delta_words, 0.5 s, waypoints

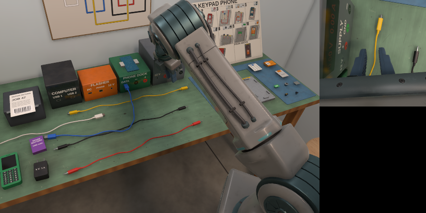R 80 640 860, 25 95 19, 61 -1 -79, 22. Base. Camera 718, 4 68 73, 100 -5 0

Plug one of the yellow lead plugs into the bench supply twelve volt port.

R right 55 down 31 away 14 cw 16 tipright 1 B500500500
